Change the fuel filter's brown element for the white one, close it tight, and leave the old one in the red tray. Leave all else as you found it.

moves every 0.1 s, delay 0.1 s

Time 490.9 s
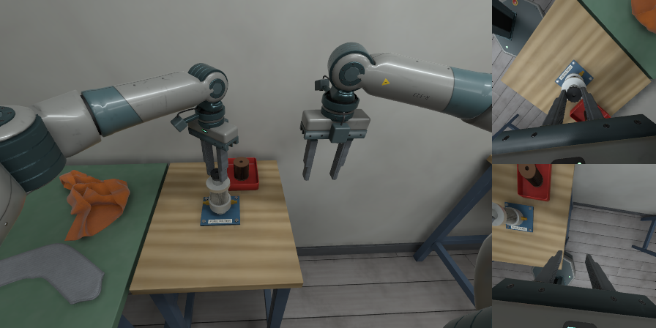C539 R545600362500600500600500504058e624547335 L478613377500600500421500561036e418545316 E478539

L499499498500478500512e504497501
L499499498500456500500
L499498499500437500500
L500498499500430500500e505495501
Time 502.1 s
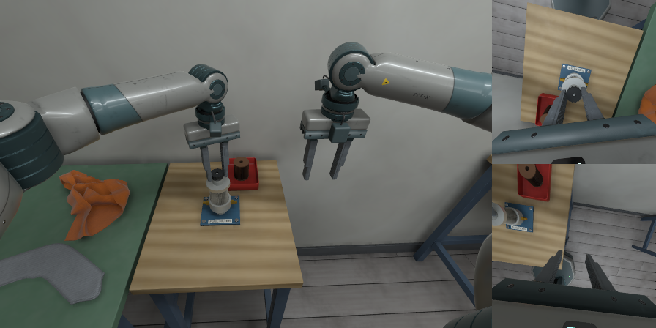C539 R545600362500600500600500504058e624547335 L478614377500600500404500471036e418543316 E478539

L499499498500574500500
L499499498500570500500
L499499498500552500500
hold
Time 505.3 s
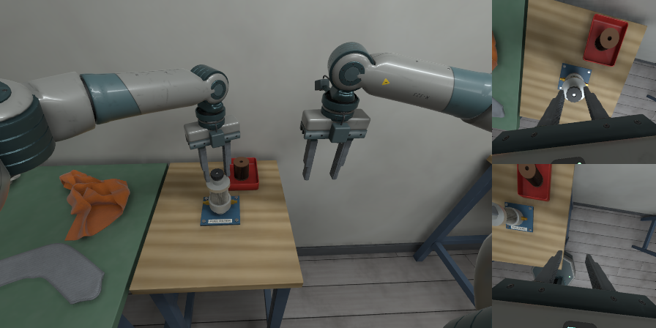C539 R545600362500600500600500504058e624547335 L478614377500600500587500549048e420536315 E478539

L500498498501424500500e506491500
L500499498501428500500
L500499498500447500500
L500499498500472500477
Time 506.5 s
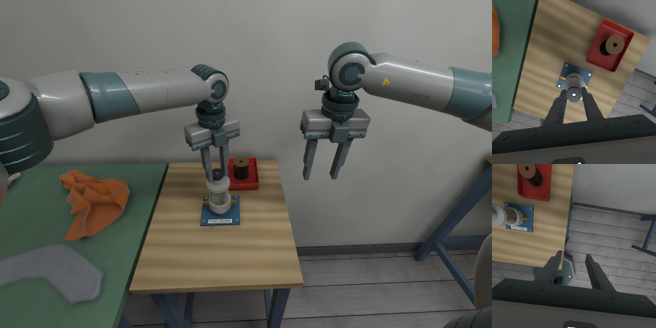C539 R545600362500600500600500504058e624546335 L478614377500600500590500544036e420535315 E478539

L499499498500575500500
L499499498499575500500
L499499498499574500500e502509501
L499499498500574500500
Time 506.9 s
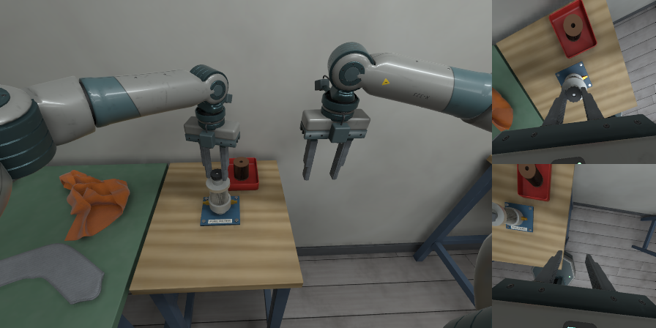C539 R545600362500600500600500504058e624547335 L478614377500600500590500457036e419539316 E478539

L499499498500575500500
L499499498500575500500e501509501
L499499498500575500500
L499499498500575500500e502507501
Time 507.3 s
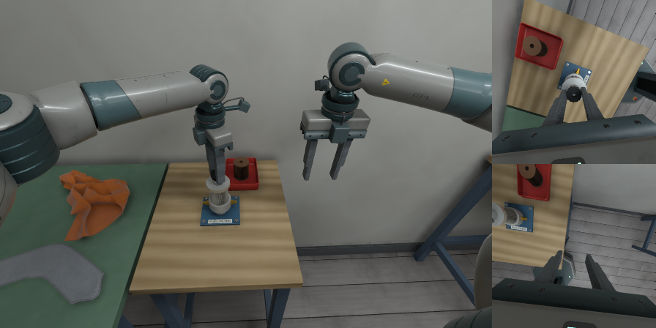C539 R545600362500600500600500504058e624547335 L478614377500600500542500409036e418540316 E478539

L499499498500574500500
L499499498500574500500e502507501
L499499498500574500500
L499499498500571500500e503505501
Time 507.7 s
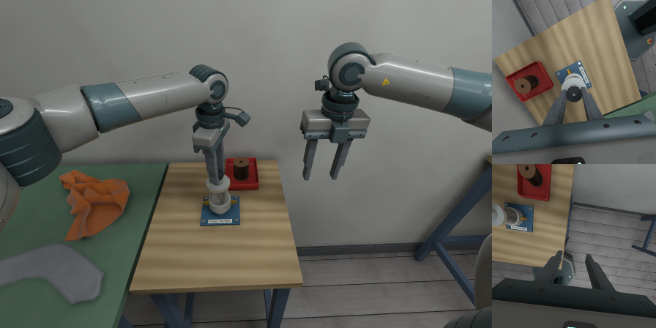C539 R545600362500600500600500504058e624547335 L478614377500600500464500407036e418542316 E478539

L499499498500553500500
hold
L499499498500514500500
hold
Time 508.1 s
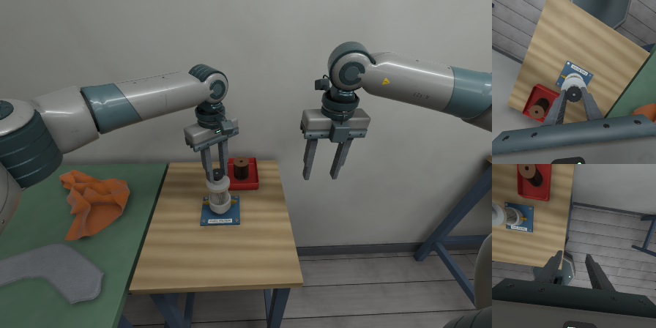C539 R545600362500600500600500504058e624546335 L478614377500600500421500438036e418543316 E478539

hold
hold
L499499498500511500500
L499499498500522500500
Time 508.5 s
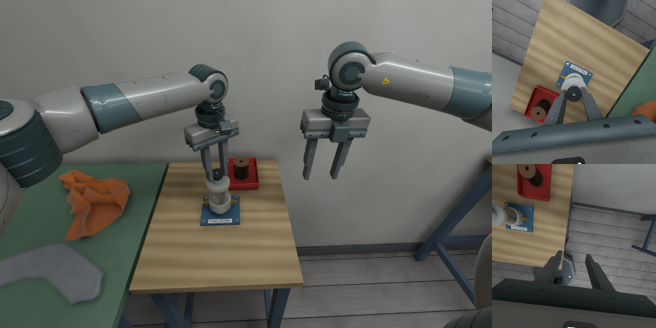C539 R545600362500600500600500504058e624546335 L478613377500600500420500441036e418543316 E478539

L499499498500531500500
L499499498500533500500
L499499498500526500500
hold
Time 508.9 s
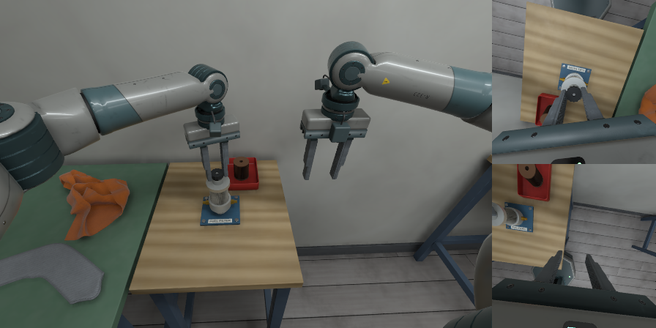C539 R545600362500600500600500504058e624546335 L478613377500600500406500466036e418544316 E478539

hold
hold
hold
hold
L499499498500500500500
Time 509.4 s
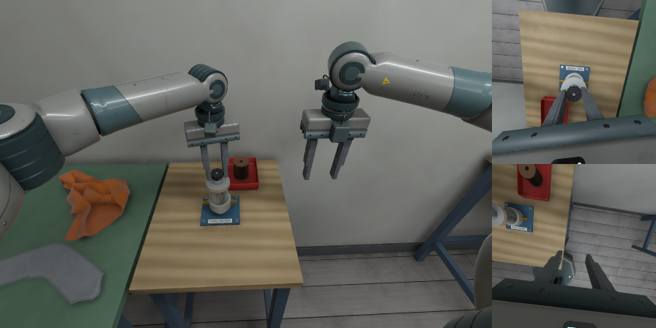C539 R545600362500600500600500504058e624546335 L478614378500600500404500474036e418544316 E478539

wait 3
L499499498500500500534
L499499498500501500500
L499499497500502500500
L500499498500502500500
L500498498
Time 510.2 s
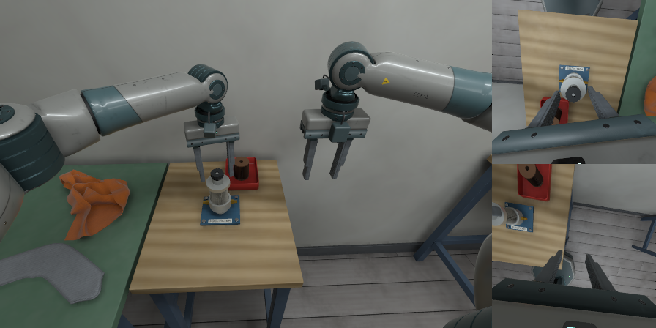C539 R545599362500600500600500504058e624546335 L478614377500600500403500474070e418544316 E478539

L500491498
L500482498
L499470497
L498461495
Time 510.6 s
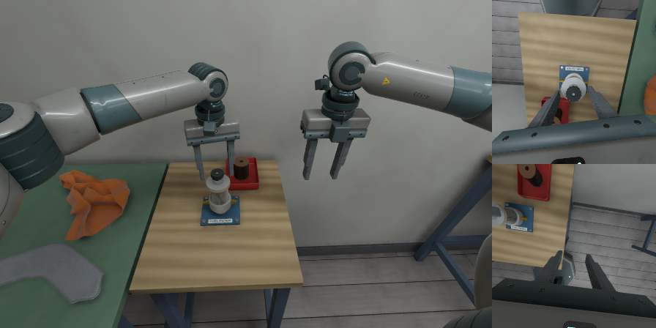C539 R545600362500600500600500504058e624546335 L478611377500600500403500475070e418542316 E478539

L496460487
L494463477e485478493
L490471464e472480489
L486478453
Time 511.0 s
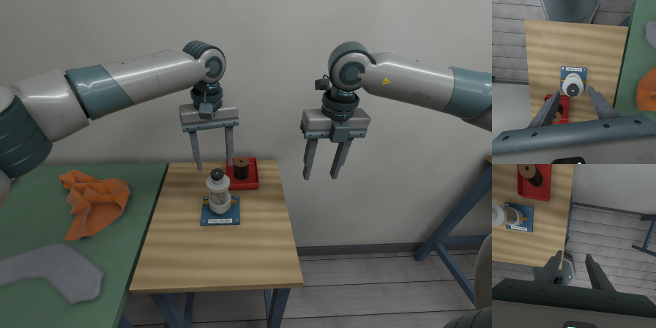C539 R545600362500600500600500504058e624546335 L477600375500600500403500475070e416537315 E478539

L485482446
L484485443
L486488450
L489491461
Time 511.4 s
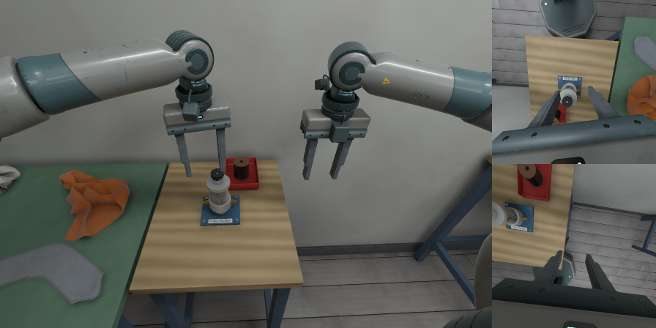C539 R545599362500600500600500504058e624546335 L473594360500600501403500475070e404532310 E478539

L493494475
L497496486
hold
hold
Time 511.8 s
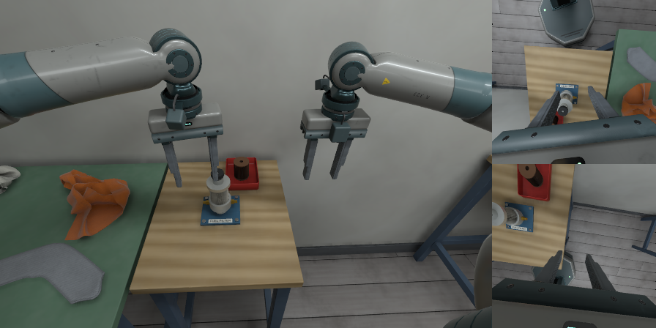C539 R545600362500600500600500504058e624546336 L471592351500600500403500475070e397531307 E478539

hold
hold
hold
hold
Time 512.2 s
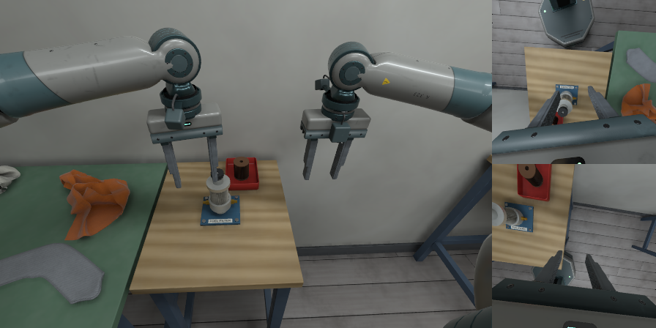C539 R545600362500600500600500504058e624546335 L470592350500600500403500475070e397531307 E478539

hold
hold
hold
hold
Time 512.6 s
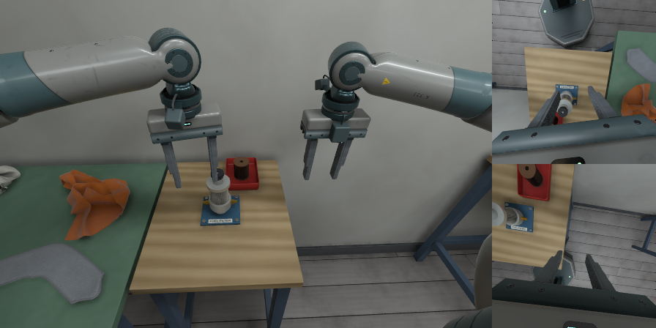C539 R545600362500600500600500504058e624546335 L470592350500600500403500475070e397531307 E478539

done
